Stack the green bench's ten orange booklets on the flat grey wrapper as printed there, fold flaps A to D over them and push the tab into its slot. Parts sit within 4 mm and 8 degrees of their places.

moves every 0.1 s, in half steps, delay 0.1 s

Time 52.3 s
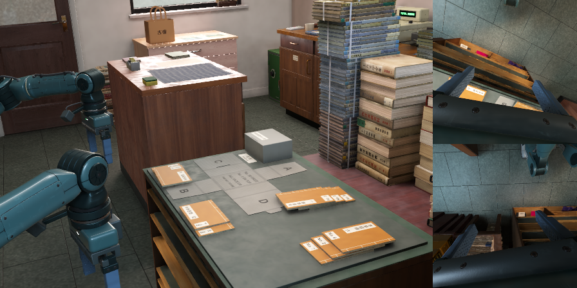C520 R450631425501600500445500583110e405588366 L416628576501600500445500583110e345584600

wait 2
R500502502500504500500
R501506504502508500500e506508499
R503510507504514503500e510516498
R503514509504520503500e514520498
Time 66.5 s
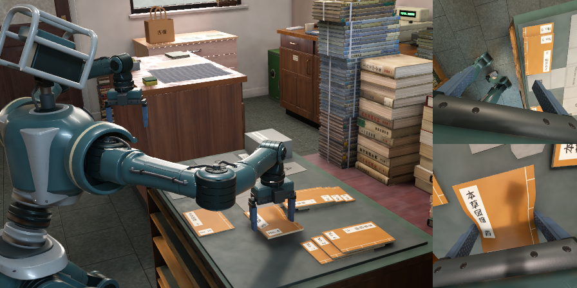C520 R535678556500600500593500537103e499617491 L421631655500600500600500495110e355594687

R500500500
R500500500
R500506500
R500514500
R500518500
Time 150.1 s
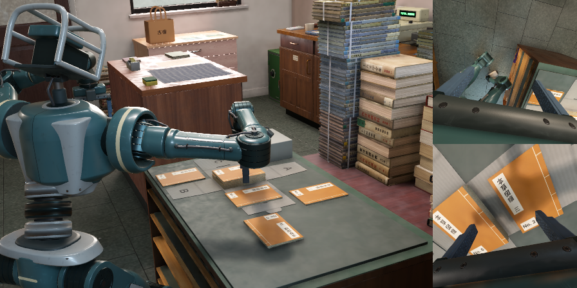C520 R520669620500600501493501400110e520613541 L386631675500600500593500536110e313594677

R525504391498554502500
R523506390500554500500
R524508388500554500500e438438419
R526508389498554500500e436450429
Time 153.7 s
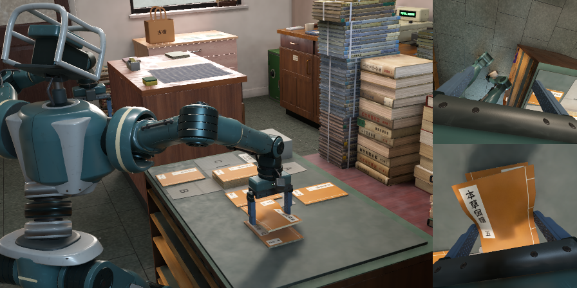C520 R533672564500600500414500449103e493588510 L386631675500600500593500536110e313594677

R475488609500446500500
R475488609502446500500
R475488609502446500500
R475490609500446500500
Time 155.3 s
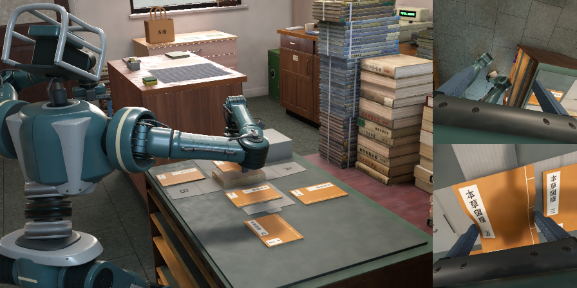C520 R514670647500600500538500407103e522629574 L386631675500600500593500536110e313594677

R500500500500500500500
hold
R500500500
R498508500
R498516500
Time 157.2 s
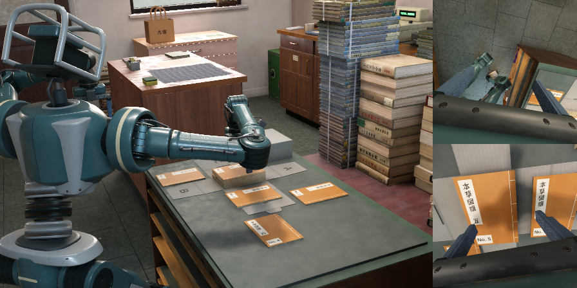C520 R517667635500600500556500417110e523622558 L386631675500600500593500536110e313594677

R522502398500452500500
R524504398500450502500
R524506400500450502500
R522508400500450500500
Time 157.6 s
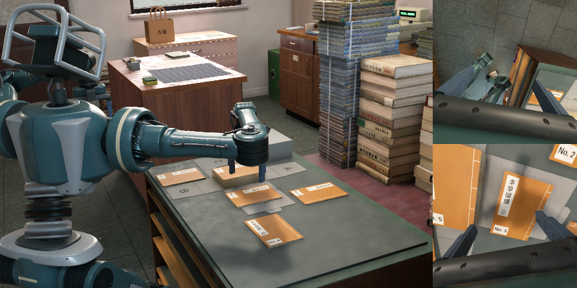C520 R522668613500600500582501443110e518608535 L386631675500600500593500536110e313594677

R522510400500450500500
R524512398500452500500e444446429
R524512400500452500500
R522514400500450500500
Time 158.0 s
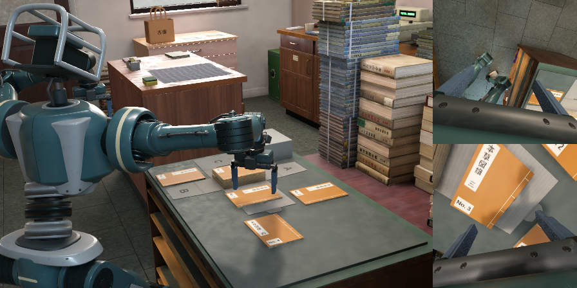C520 R527670591500600501597500475110e506595519 L386631675500600500593500536110e313594677

R522514400498450500500
R524514400500450500500
R523514402500452500500e448488457
R520514410500456500500
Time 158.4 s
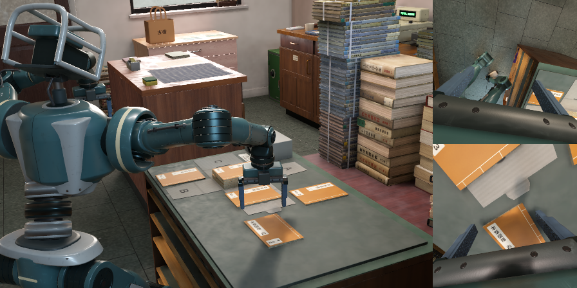C520 R531673570500600500599500512110e494589509 L386631675500600500593500536110e313594677

R518514424500462500500
R512514449500472500500
R506514473498484500500
R504510488
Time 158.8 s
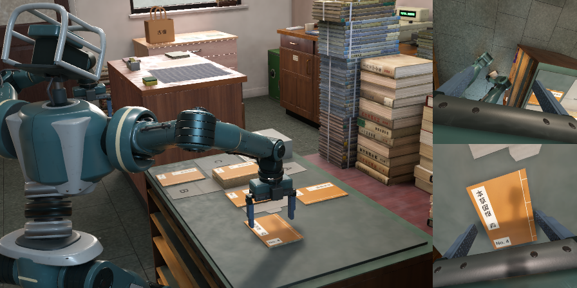C520 R535676555500600501593500536110e489589506 L386631675500600500593500536110e313594677

hold
R500500500500500500500
hold
hold
R501502504
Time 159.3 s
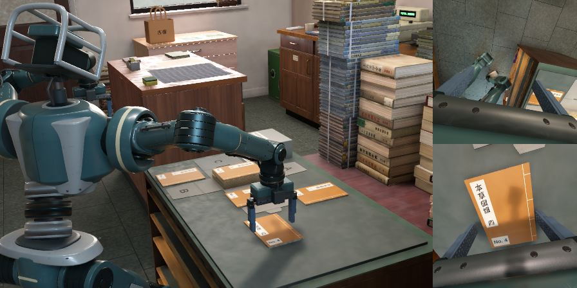C520 R535677555500600500593500537110e489589506 L386631675500600500593500536110e313594677

R503506507500498500500
R503508509
R501508508
hold
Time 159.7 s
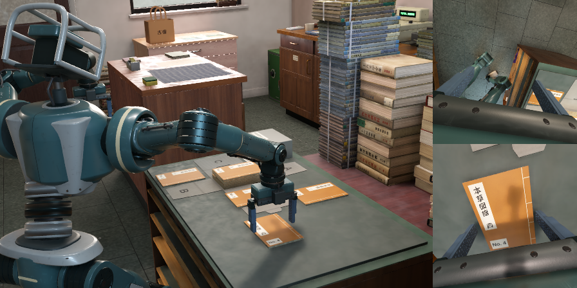C520 R535679556500600500593500538110e490590507 L386631675500600500593500536110e313594677

hold
R500500500
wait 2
R500506500
R500514500
R500516500
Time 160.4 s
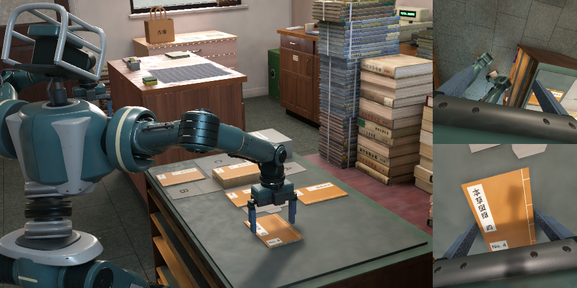C520 R535680556500600500593500538110e491590507 L386631675500600500593500536110e313594677

R500512500
R500506500
hold
hold
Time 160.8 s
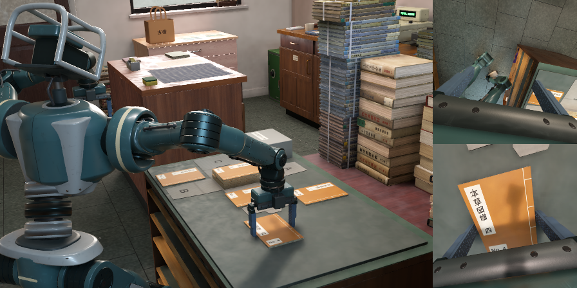C520 R535682556500600500593500538110e492590507 L386631675500600500593500536110e313594677

R500500500500500500492
hold
hold
hold
hold
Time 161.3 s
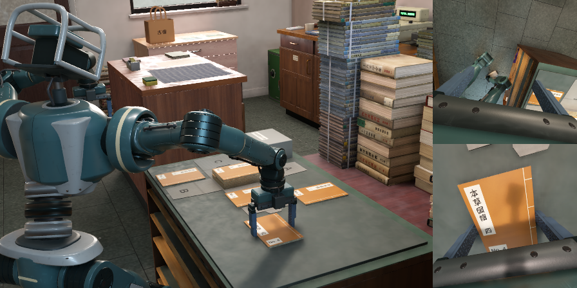C520 R535682556500600500593500538103e492590507 L386631675500600500593500536110e313594677

hold
R500488500
R499472506500502500500
R493460529500514500500
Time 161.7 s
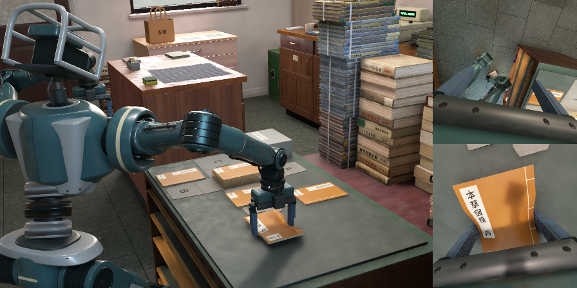C520 R535680556500600500593500538103e491590507 L386631675500600500593500536110e313594677

R485458558500528500500e514500512
R481466584500542500500e533508523
R476476602500550500500e550512540
R475480607498554500500e559520548
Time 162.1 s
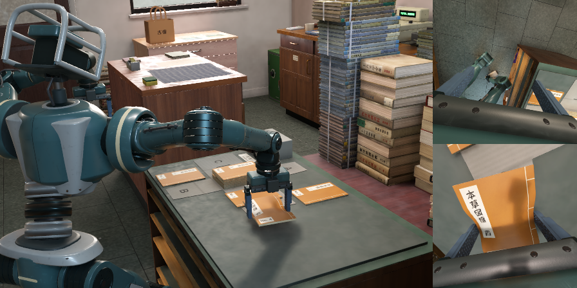C520 R532672570500600500599500515103e497590512 L386631675500600500593500536110e313594677

R475482607498554500500e561532550
R475482607500554500500
R475482607500556500500
R475486609500556500500
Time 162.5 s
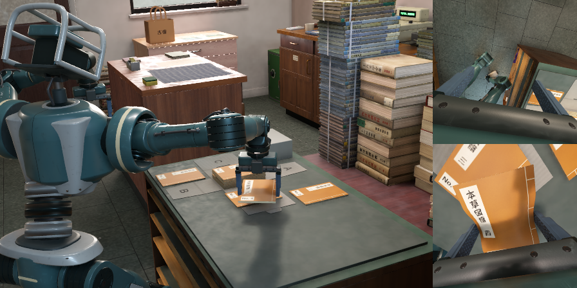C520 R527668594500600499597500475103e511599525 L386631675500600500593500536110e313594677

R475492609502556500500
R475498609500556498500
R475498609500556498500
R474500611500556500500
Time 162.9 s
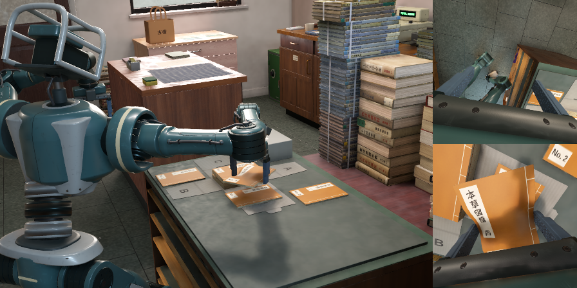C520 R521667617500600499579500438103e521616546 L386631675500600500593500536110e313594677

R475500609500554500500
R476500603500550498500
R478502592502546498500e497532595
R484508564502532500500e494520564
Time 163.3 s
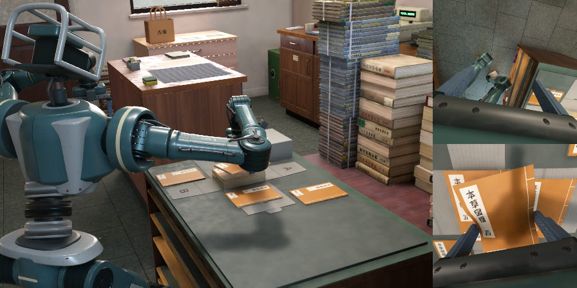C520 R516667640500600499549500413103e523628570 L386631675500600500593500536110e313594677

R492512535502518500500e495512534
R496510514500508500500
hold
hold
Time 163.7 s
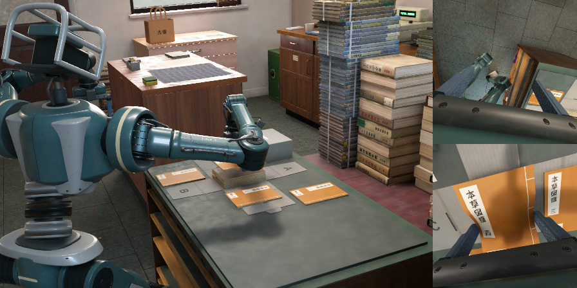C520 R514669647500600500538500407103e522630574 L386631675500600500593500536110e313594677

hold
hold
R500508500
R500516498
R500518498
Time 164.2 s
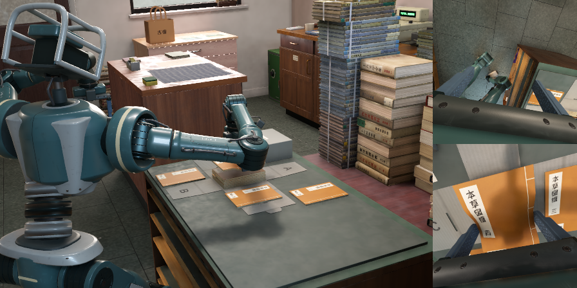C520 R514670647500600500538500407103e522630574 L386631675500600500593500536110e313594677

R500516498500500500507
R500510500
hold
hold
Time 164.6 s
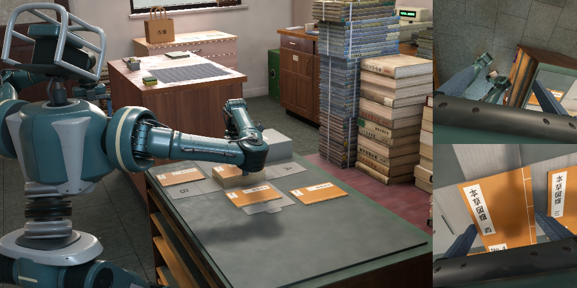C520 R514672647500600500538500407110e522631573 L386631675500600500593500536110e313594677

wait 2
R500486500
R501474496
R509468471
R517470442
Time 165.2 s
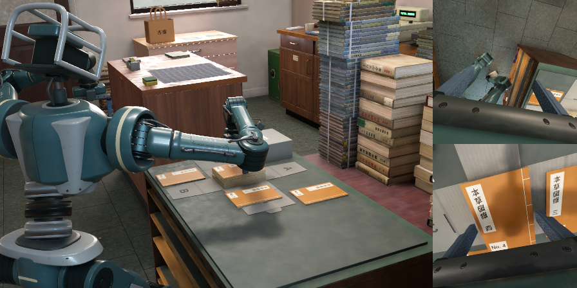C520 R514669646500600500538500407110e522629571 L386631675500600500593500536110e313594677

R525482417500502500500
R530498401
R531504395
R530508399500502500500
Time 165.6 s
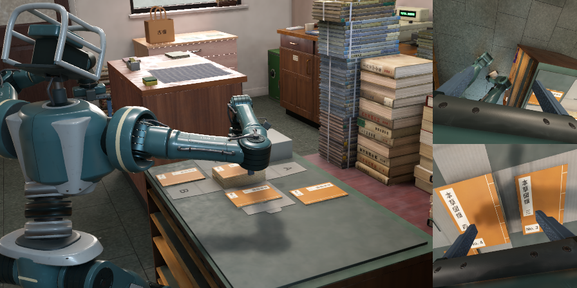C520 R520666627500600500537500407110e522618550 L386631675500600500593500536110e313594677

R525530419
R517550442
R509550471
R504536490
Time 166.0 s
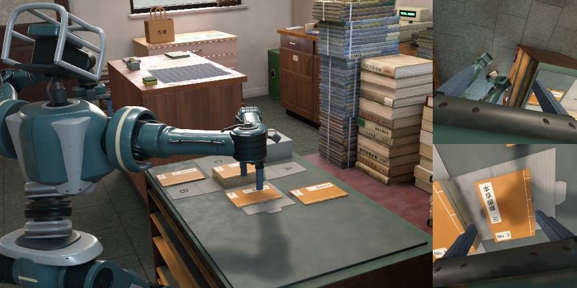C520 R525673612500600500536500407110e519609537 L386631675500600500593500536110e313594677

R500518500
hold
hold
R500506500
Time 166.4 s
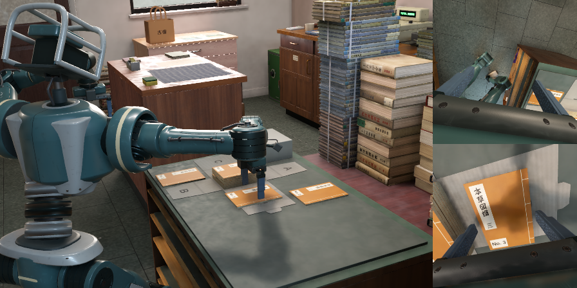C520 R525677612500600500536500407110e519609538 L386631675500600500593500536110e313594677

R500512500
R500518500
R500518500
R500516500
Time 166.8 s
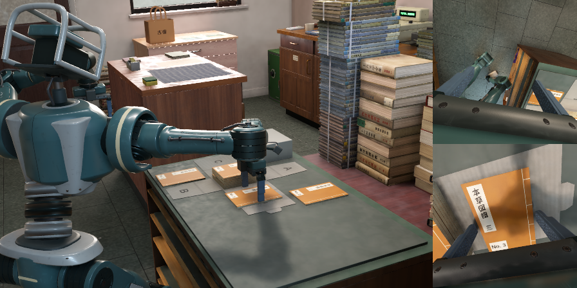C520 R525680612500600500536500407110e519609538 L386631675500600500593500536110e313594677

R500510500
R500506500
hold
hold
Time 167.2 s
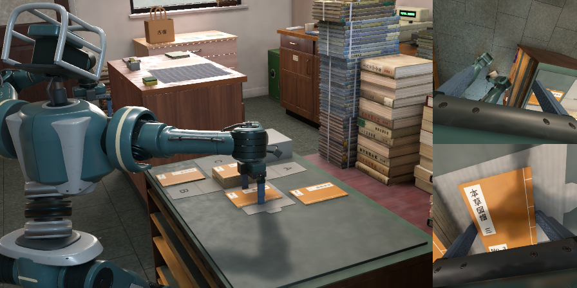C520 R525682612500600500536500407110e519610539 L386631675500600500593500536110e313594677

R500500500500500502492
hold
R500500500500500500500
hold
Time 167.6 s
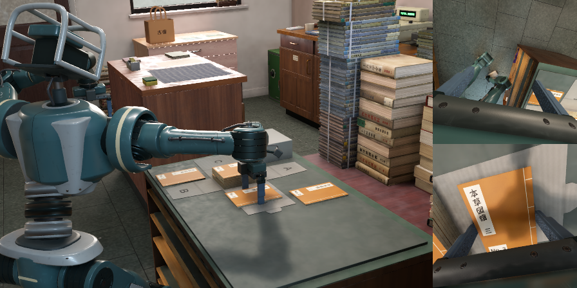C520 R525682612500600500536500407107e519610539 L386631675500600500593500536110e313594677

hold
hold
R500488500
R500474500
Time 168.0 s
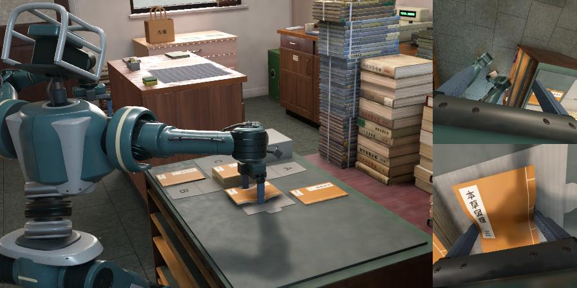C520 R525681612500600500536500407103e519610538 L386631675500600500593500536110e313594677

R500456500
R499442504
R495438517
R490444535
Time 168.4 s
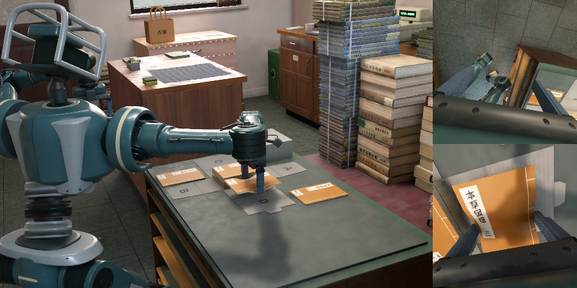C520 R524670613500600500536500407103e519609538 L386631675500600500593500536110e313594677

R482466562
R476488587500498500500
R470500599e517568608
R470500599
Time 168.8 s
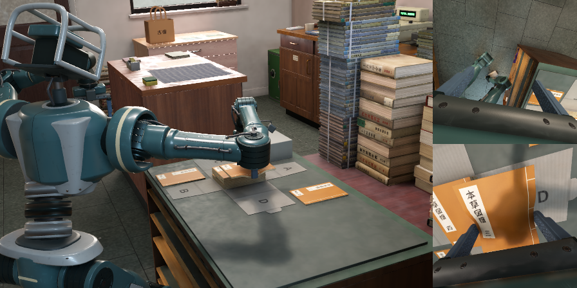C520 R519665630499600500537500407103e523622556 L386631675500600500593500536110e313594677

R474500589500498498500
R478504576
R484508552
R491510529
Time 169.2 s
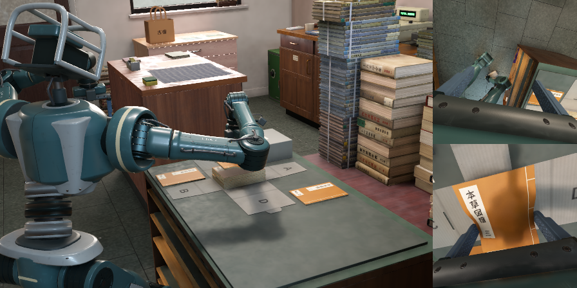C520 R514666646500600500538500407103e522629573 L386631675500600500593500536110e313594677

R496508510
hold
R500500500
hold
R500502500
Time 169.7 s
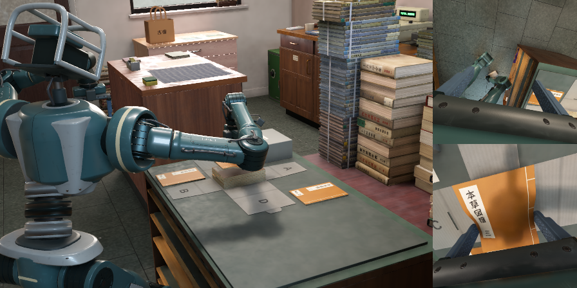C520 R514667647500600500538500407103e522630575 L386631675500600500593500536110e313594677

R500508500
R500514498
R500518498
R500516500500500500507
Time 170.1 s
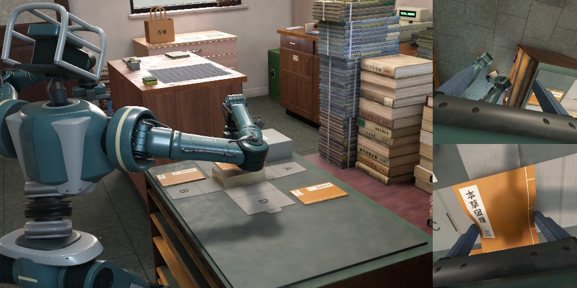C520 R514670647500600500538500407103e522631574 L386631675500600500593500536110e313594677

R500508500
hold
R500500500
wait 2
R500488500
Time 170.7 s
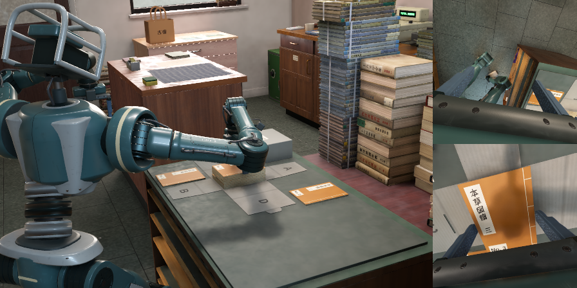C520 R514671647500600500538500407110e522631574 L386631675500600500593500536110e313594677

R504476499
R522468487
R544470475
R569482462
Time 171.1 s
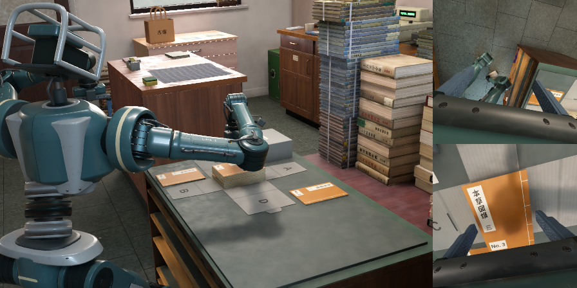C520 R517666645500600500538500407110e523628572 L386631675500600500593500536110e313594677

R584494454
R591502449
R591504448
R591504449500502500500
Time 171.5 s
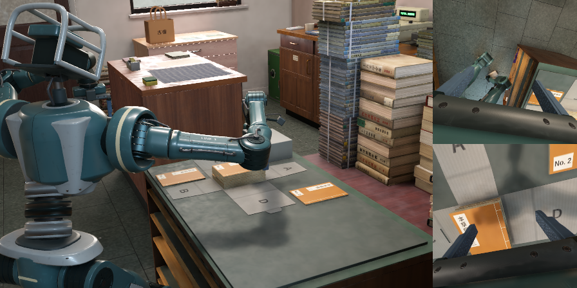C520 R535665635500600500538500407110e523624561 L386631675500600500593500536110e313594677

R591508449
R589518449
R587526451
R586530453
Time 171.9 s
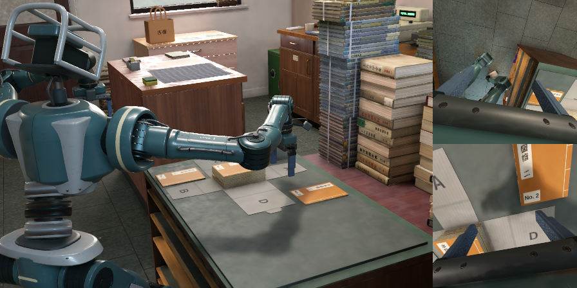C520 R555667624499600500537500407110e523622556 L386631675500600500593500536110e313594677

R586532453
R580530456
R566528464
R544524477500502498500
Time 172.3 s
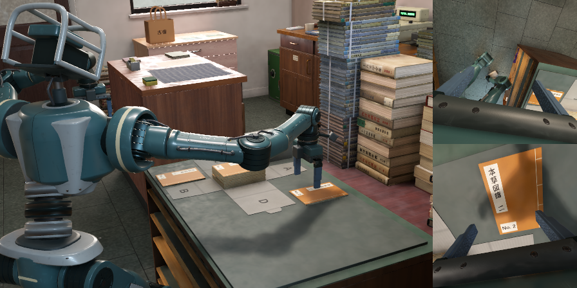C520 R572674614499600500537500407110e523623558 L386631675500600500593500536110e313594677

R524520488
R509512495
hold
hold
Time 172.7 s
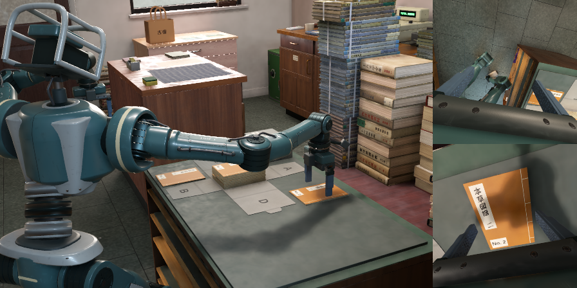C520 R577677611500600500536500407110e523624559 L386631675500600500593500536110e313594677

hold
R500506500
R500512500
R500516500
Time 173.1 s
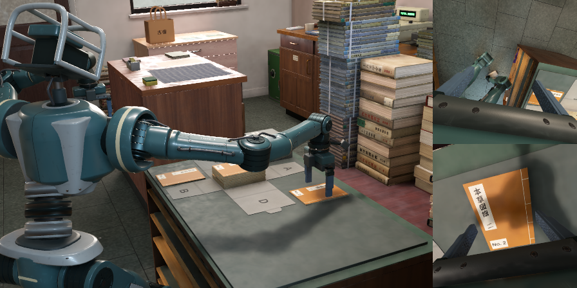C520 R577679611500600500536500407110e523624559 L386631675500600500593500536110e313594677

R500518500
R500516502
R500512502
hold
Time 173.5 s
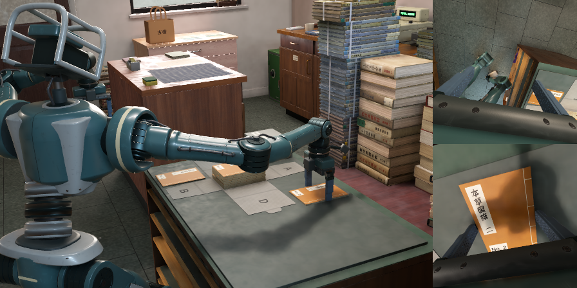C520 R577682612500600500536500407110e523625559 L386631675500600500593500536110e313594677

hold
R500500498500500500492
hold
hold
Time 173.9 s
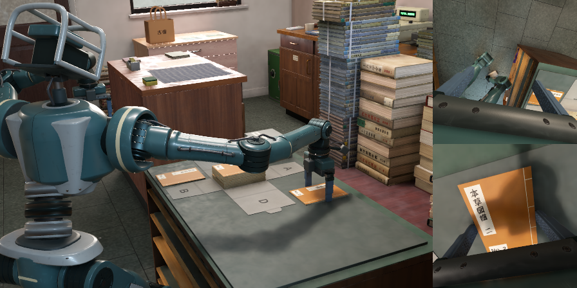C520 R577682611500600500536500407108e523625559 L386631675500600500593500536110e313594677

hold
hold
hold
R500488500
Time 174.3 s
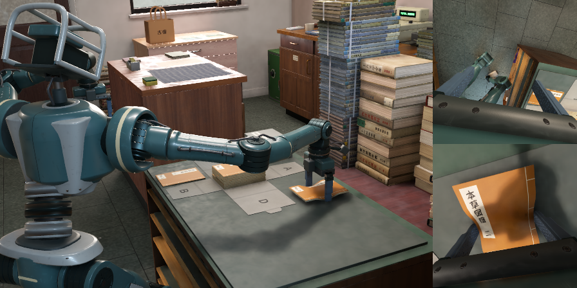C520 R577682611500600500536500407103e523625559 L386631675500600500593500536110e313594677

R498474502
R482456511
R462448524
R438448535
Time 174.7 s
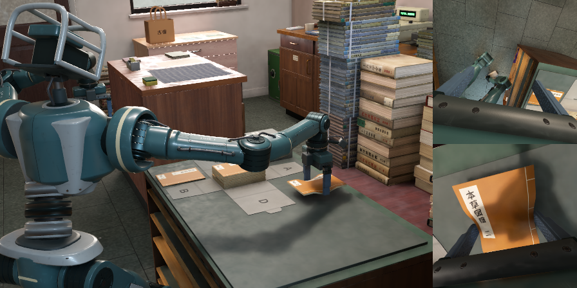C520 R573674614500600500536500407103e523623558 L386631675500600500593500536110e313594677

R422454542
R416462547500498500500
R413468549
R409476551
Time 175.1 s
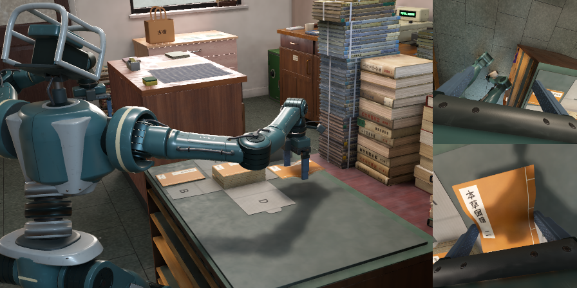C520 R555665624501600500537500407103e523622557 L386631675500600500593500536110e313594677

R407486550
R409496551
R409500551
R409500552500498502500e500514540
